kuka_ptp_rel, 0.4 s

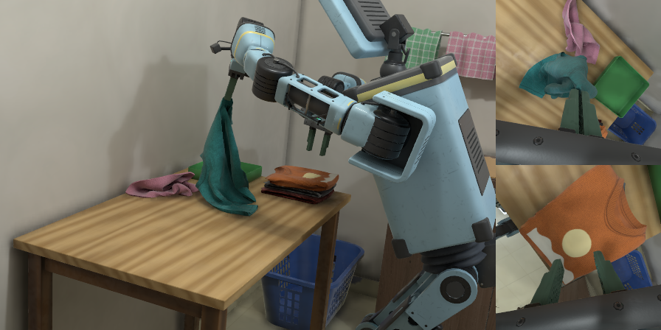R joints 104 63 -73 137 85 -97 -1, 373 -251 960, 11 0 -99, 96 -28 10, 43. L joints 129 -5 -76 52 -100 100 81, 608 -40 1132, 26 0 -97, 41 -91 11, 2. Torso joints 416. Base. Camera -240 1806 1461, 37 -89 -26, -91 -40 8

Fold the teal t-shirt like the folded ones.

R: PTP_REL {A1 -0.91, A2 1.02, A3 0.33, A4 1.87, A5 -7.21, A6 4.19, A7 -11.95}
L: GRIP(2.4)
